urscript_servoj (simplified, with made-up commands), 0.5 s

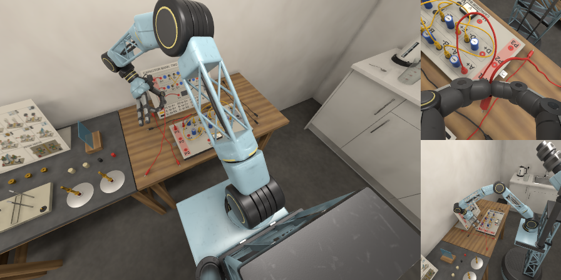R joints -3 44 26 81 -22 100 -99, 644 150 209, -53 -39 -75, -66 75 8, 0, tips 0 -11 159, 30 123 159, 0 8 161, -30 126 155. Torso joints 510. Base. Camera 4 173 789, 51 -24 -83, -43 -90 0
servoj([-0.0601, 0.7731, 0.4460, 1.4193, -0.3922, 1.7467, -1.7338])
rq_move(255)
set_thumb([0.000, -0.011, 0.159])
set_index([0.030, 0.123, 0.159])
set_middle([0.000, 0.008, 0.161])
set_ring([-0.030, 0.126, 0.155])
set_torso([0.510])
set_base([0.000, 0.000, 0.0000])

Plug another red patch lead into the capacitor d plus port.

servoj([-0.0853, 0.7585, 0.4089, 1.6571, -0.6836, 1.8641, -1.9179])
set_thumb([0.000, 0.004, 0.148])
set_index([0.030, 0.127, 0.154])
set_middle([0.000, -0.017, 0.143])
set_ring([-0.030, 0.126, 0.156])
set_base([0.000, 0.000, -0.0003])
